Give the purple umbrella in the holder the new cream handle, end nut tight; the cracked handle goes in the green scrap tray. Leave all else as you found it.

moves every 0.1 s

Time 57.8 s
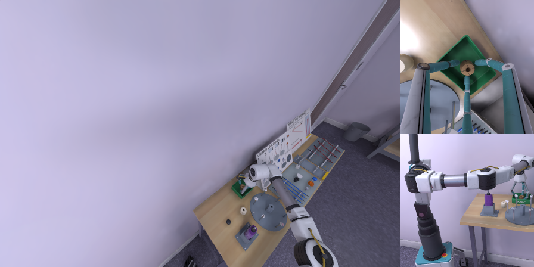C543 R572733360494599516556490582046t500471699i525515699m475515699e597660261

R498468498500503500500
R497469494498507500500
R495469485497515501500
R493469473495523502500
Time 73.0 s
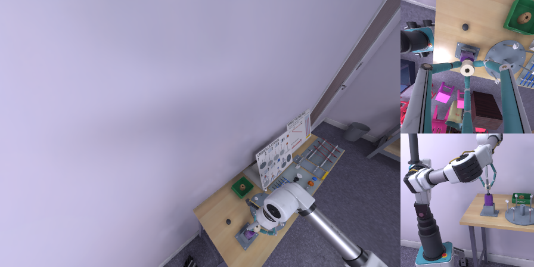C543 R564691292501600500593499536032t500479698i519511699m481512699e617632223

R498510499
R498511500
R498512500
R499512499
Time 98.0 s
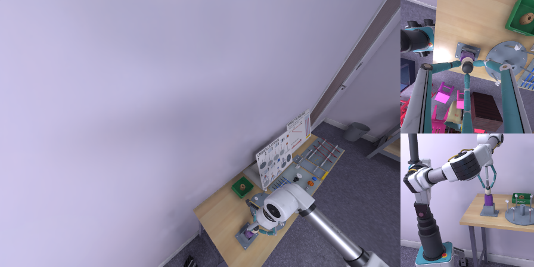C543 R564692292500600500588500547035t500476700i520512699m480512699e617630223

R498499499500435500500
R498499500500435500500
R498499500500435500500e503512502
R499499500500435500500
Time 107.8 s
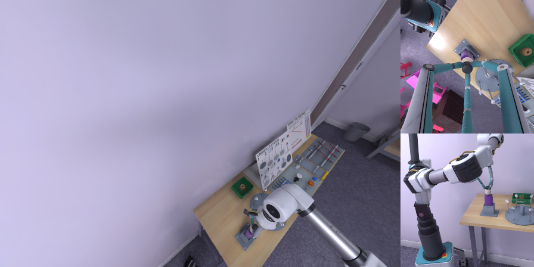C543 R564693292500600499571500570022t500482698i516508699m486509699e617632223

R498499499500566500500t500514495i479491492m518487492e500491493
R499498499500566500500t500515495i477489491m521486491
R499498500500565499500t500516494i476489490m522485490
R498498500500565499500e499490494
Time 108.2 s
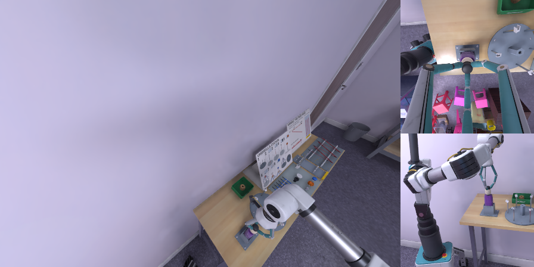C543 R564693291500600499600500495022t500483698i515508699m486509699e617628221

R498498500501566499500
R498498499500566500500e498489493
R498498499500566500500
R499498500500565500500t500513496i480490492m518487492e497487493
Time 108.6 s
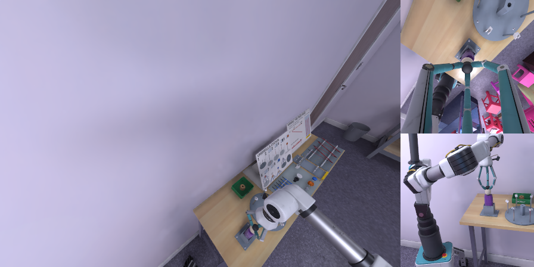C543 R563693291499600500565500424022t500483698i515508698m486509699e615624220

R499499500500565499500t500510498i483493495m515489494
R499498499500566499500
R498499499500566500500i483493494
R499498500500566500500t500513496i481492493m518489493e496487493
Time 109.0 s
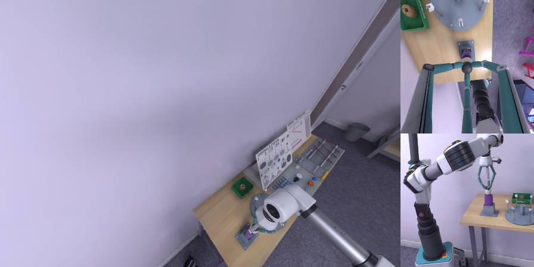C543 R564693292500600500489500401022t500482699i515508699m485508699e614619218

R499499500500565500500t500515495i479490491m520487491
R498498500500565499500t500517494i477489490m523486490
R498499499500566499500e494486495
R499499499500566500500t500510497i484493494m515490494
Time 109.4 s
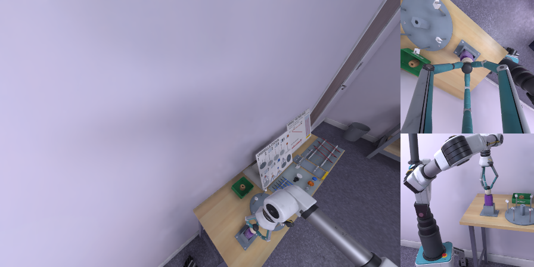C543 R563693292500600500420500440022t500482698i515508699m486509699e611613217

R499498499500566500500
R499498500500565500500m516489493e492484495
R499498500500566500500
R499498500500562499500
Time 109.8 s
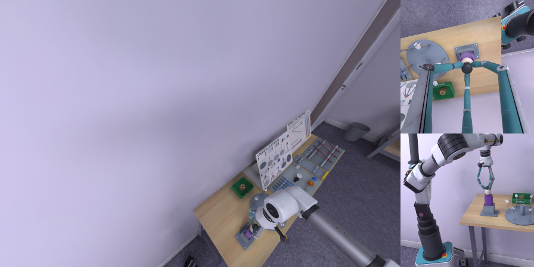C543 R564693292500600500402500518022t500482698i515508699m485509699e608607216

R499499499500543500500i484492494
R499498500500521500500
hold
hold
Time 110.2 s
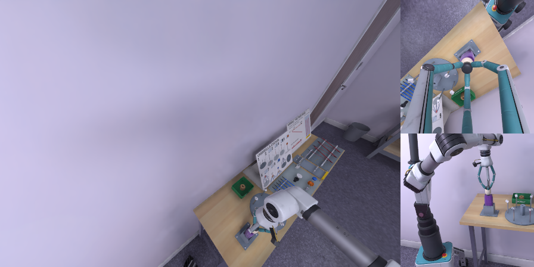C543 R564693292500600500415500553022t500482698i515508699m485509699e607605215

hold
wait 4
R499498499500499500500t500505499i492496497m508494497
R499498499500497500500t500501500i500500501m500500501
R498498499500493500500t500499500i501500500m499500500
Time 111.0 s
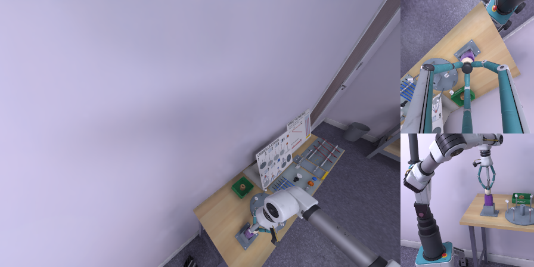C543 R564693292500600500415500552024t500482699i516509699m484509700e607605215

R498498499500486500500t500498500i501500500m499501500
R498499500500470500500t500498500i501500499m499501499e505508501
R499499500500454499500t500497499i502501499m499501499
R499499500500442499500t500498500i502501500m498501500
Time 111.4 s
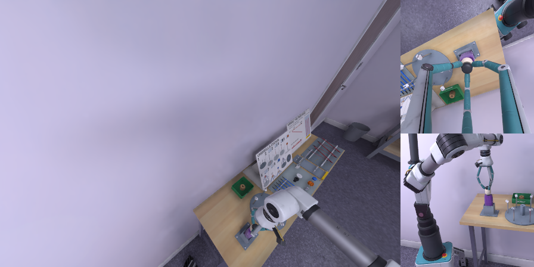C543 R564693292500600500402500522029t500479699i517510699m482510699e608607216

R499499499500437500500i503502500m497502500
R499499499500436500500t500499501e510518502
R499499500500435500500
R498499500500435500500t500499500m499500500
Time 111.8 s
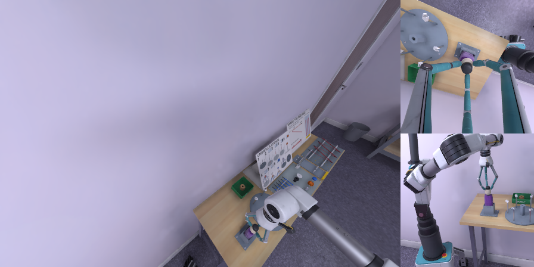C543 R564692291500600500416500446034t500477699i520511699m480512699e611613217

R498499500500435500500t500499500e507516504
R498499499500435500500
R498498499501435500500i501501500
R498499500500435500500e507515502
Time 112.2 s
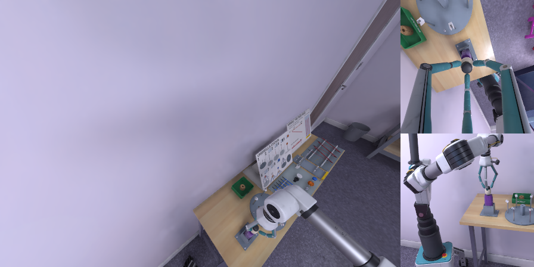C543 R563692291500600500472500404035t500476699i520512699m479512699e614619218

R499499500500435500500
R499499500500435500500
R498499500500435500500e506514502
R498499499500435500500
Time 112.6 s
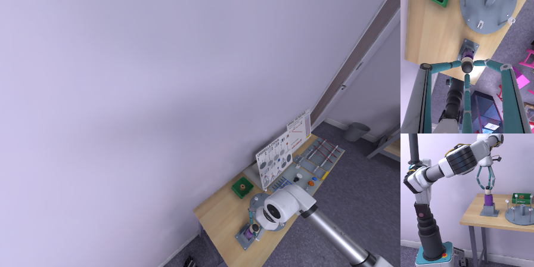C543 R563692291499600500559500419036t500476699i521512699m479512699e615624220

R498499500500435500500
R498499500500435500500e504513503
R499499500500435500500
R499499500501435500500
